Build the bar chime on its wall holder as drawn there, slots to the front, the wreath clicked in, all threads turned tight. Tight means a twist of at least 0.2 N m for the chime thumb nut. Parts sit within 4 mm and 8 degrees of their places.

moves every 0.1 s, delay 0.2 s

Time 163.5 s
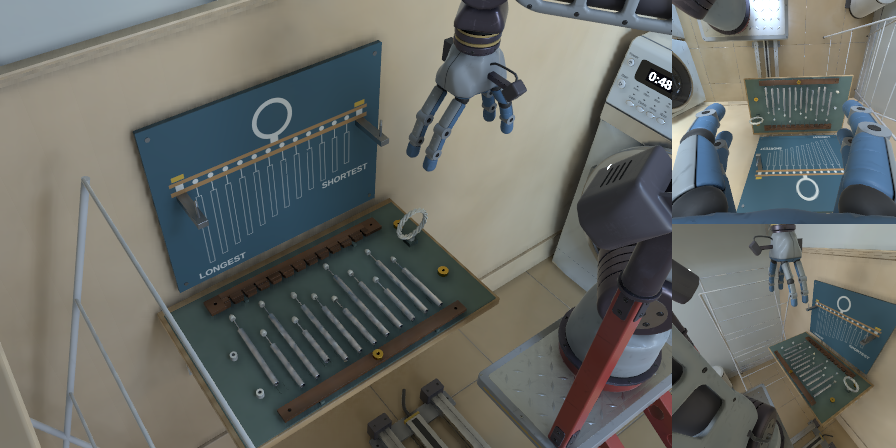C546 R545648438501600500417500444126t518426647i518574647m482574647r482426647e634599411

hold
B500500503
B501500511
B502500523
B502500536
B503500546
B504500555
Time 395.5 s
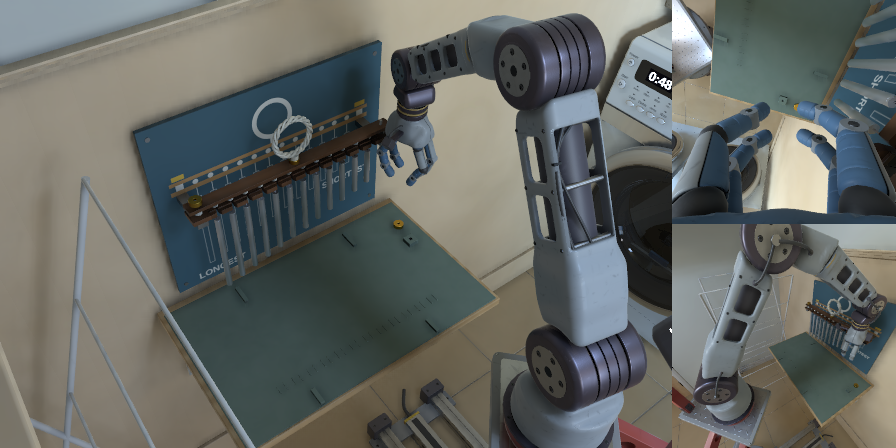C546 R538730510498600501418498557030t518477647i518523647m482523647r482477647e567617438

R515545531500495500500
R510546532500495500500
R506546532500495500500
R499548530500496500500
R493549526500496500500
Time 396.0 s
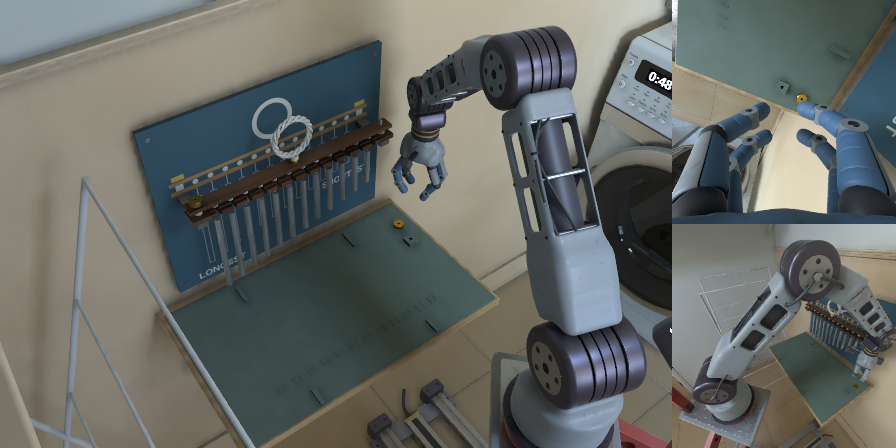C546 R545755526498600500413498549030t518477647i518523647m482523647r482477647e567634458

R486549521500496500500
R484545517500497500500
R487534511
R492522505
R497510501
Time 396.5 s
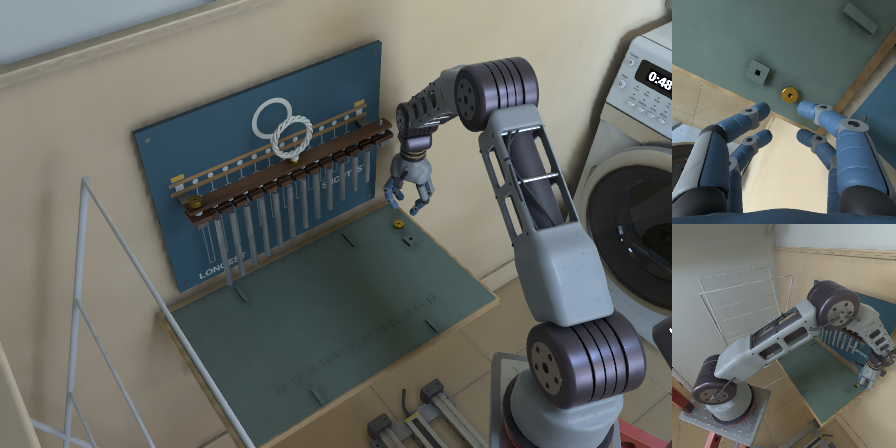C546 R540780538498600498410499544030t518477647i518523647m482523647r482477647e561655471

R499504500
hold
hold
R501506498
R501513497
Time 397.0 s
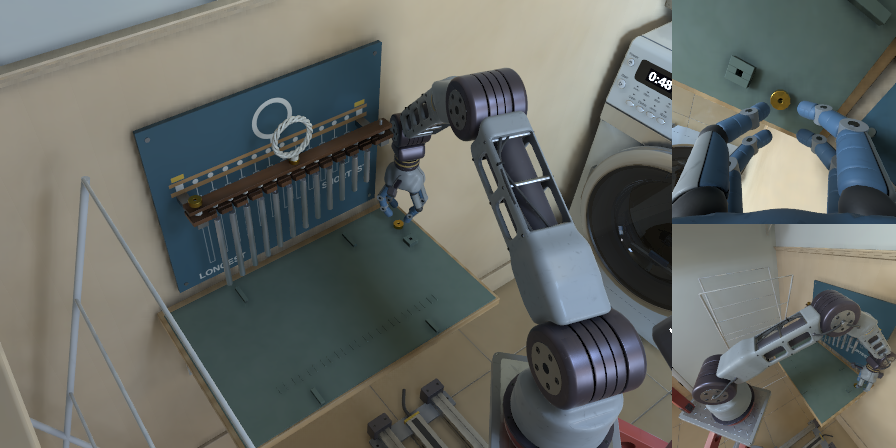C546 R539784539498600499410499544030t518477647i518523647m482523647r482477647e561657472

R501515497
R501512498
R500507499
R500503500
hold
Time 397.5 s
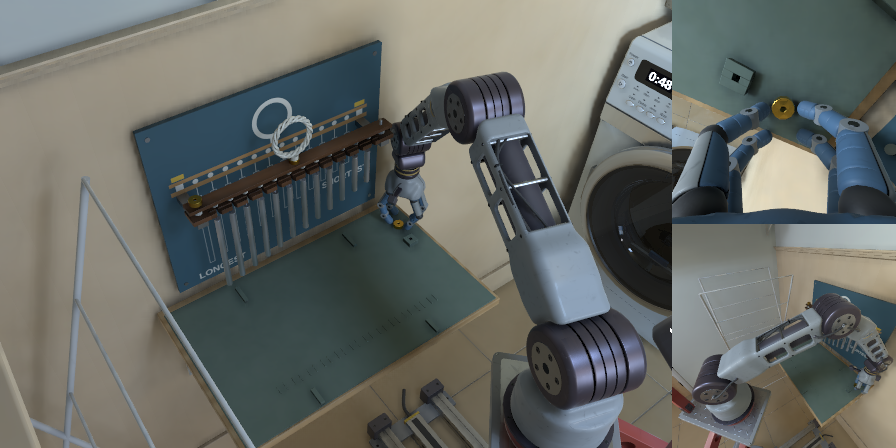C546 R539790537498600499410499544030t518477647i518523647m482523647r482477647e560660474

hold
R500501500t500504500i500497500m500496500r500503500
Rt500505500i500495500m500495500r500505500
Rt500505500m500495500
Rt500506500i500495500m500495500r500505500
Rt500501500i500500499m500495500r500505500
R500500500t500504498i500494498m500496498r500504499
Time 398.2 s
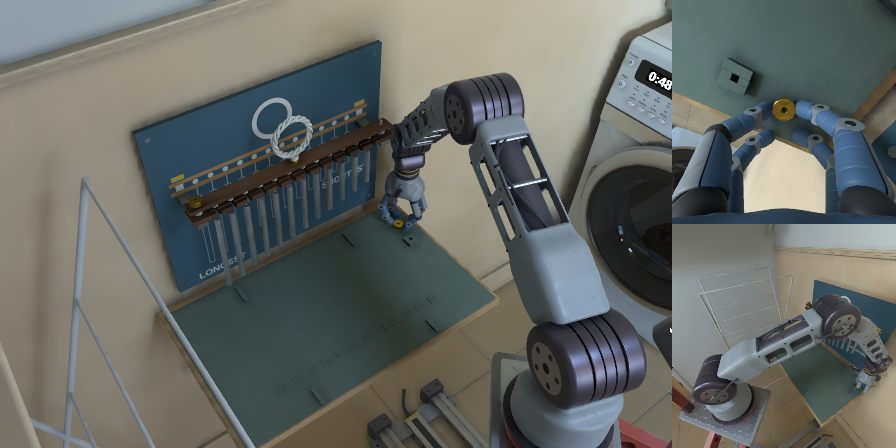C546 R539790537498600499410499544022t518482647i518520647m482517647r482482646e560661474

R502495500t500510496i500485495m500488495r500511496
R504487500500498500500t500515493i500477491m500482491r500518491
R510473499500492500500t500516493i500476490m500483492r500517491
R515461497500484500500t500517493i500476490m500488495r500512494
R517453494500475500500
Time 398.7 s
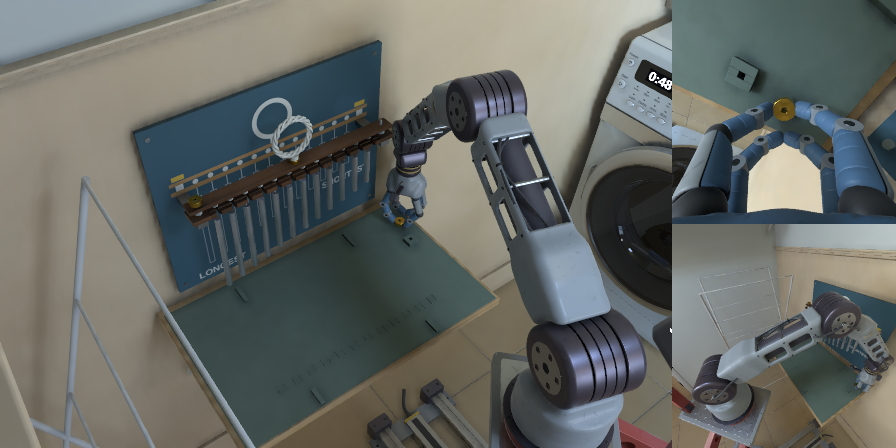C546 R541784537498600499408499539019t518484646i518518646m482505642r482494642e562656472

R514452490500469499500
R509451486500466499500
R504450482500465499500
R499451479500465499500
R496452479500466500500
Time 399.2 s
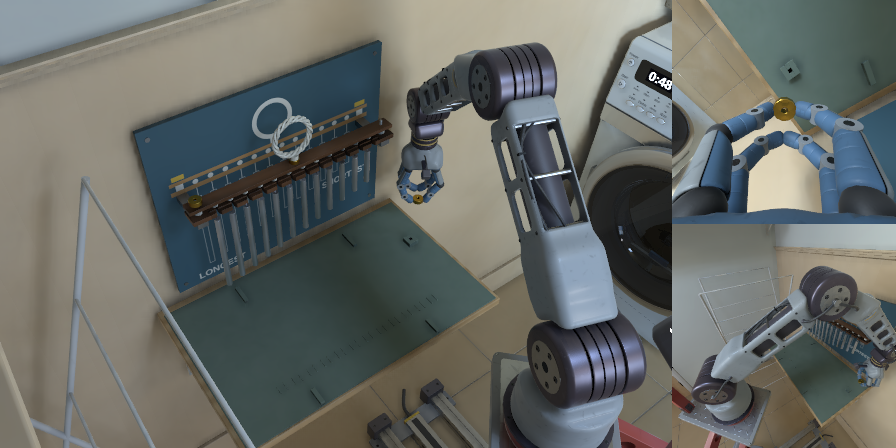C546 R547759531499600499401499485018t518484646i518518646m482505642r482493642e567637460

R494452479500466500500
R493451480500465500500
R492451482500465499500
R491451484500465499500
R488450486500465500500
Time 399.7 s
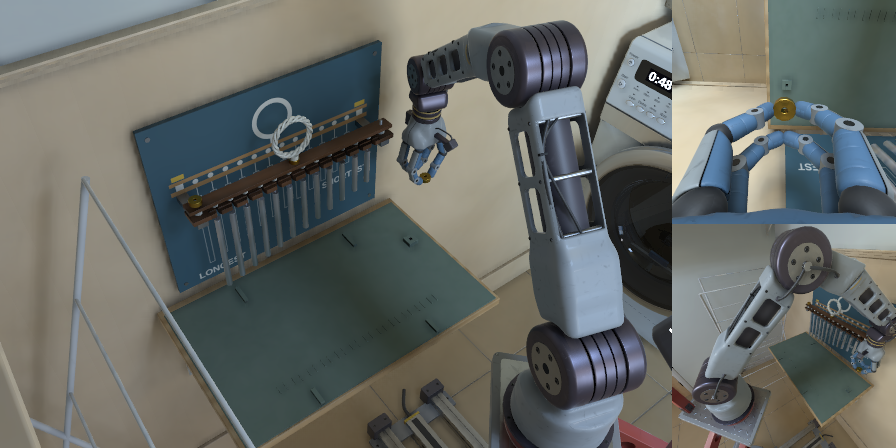C546 R544733521500600500430500429018t518484646i518518646m482505642r482493642e569621444

R485451490500466500500
R480454495499466500500
R475458500499466500500
R469465510500467500500
R464474518500469500500
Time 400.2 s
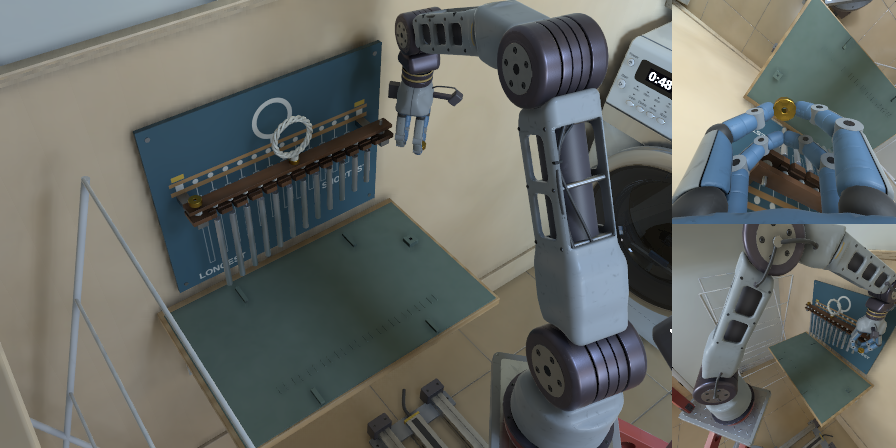C546 R535708517500600500485500401018t518484646i518518646m482505642r482493642e568614433

R467485521500477500500
R473493518500486500500
R481500513500493500500
R487505509
R494504505
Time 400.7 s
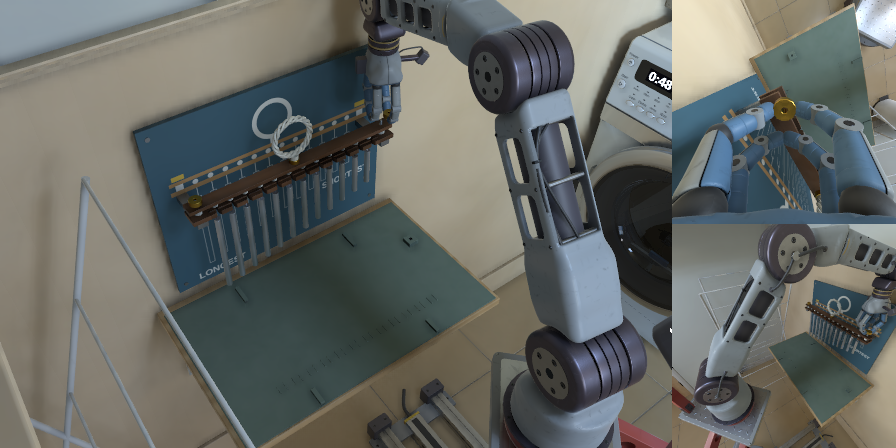C546 R520700525501600500522499402018t518484646i518518646m482505642r482493642e560621441

hold
hold
R500502500
R499504501
R499506501
R499507500
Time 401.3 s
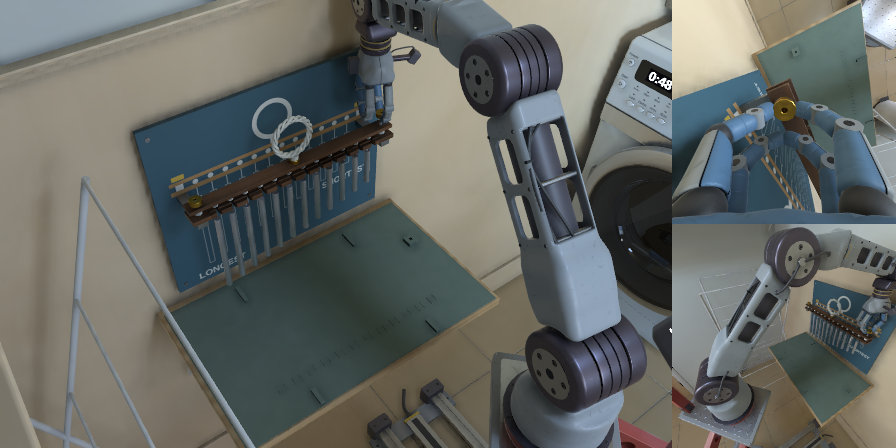C546 R518702527500600500522500402018t518484646i518518646m482505642r482493642e558623443

R499507500
R500506500500502501500
R500503502500511501500
R500501504500524500500
R500501507500539500500
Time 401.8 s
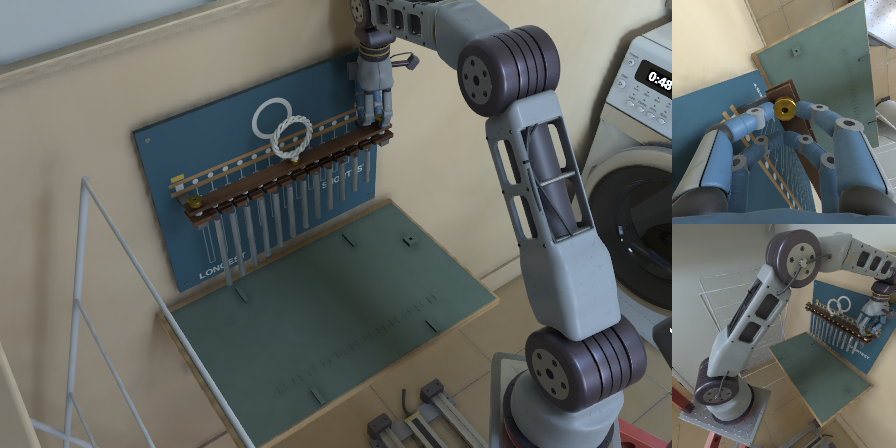C546 R518705527500600500519500402018t518484646i518518646m482505642r482493642e558624444

R502501508500550500500
R504501508500556500500
R505501508500557501500
R506501506501557501500
R508501505500557500500
